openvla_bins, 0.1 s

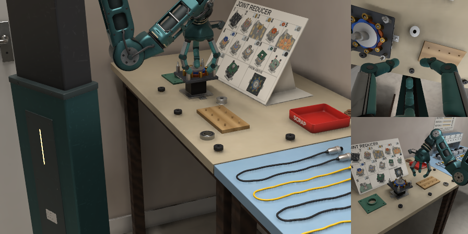R 72 -156 1685, 3 92 39, 10 39 -92, 54, tips 0 -35 152, 31 18 152, -30 18 153. Base. Camera 1477, -3 -93 -38

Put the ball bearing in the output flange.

129 138 113 128 138 133 92 128 128 128 128 128 128 128 128 128 128 128 128
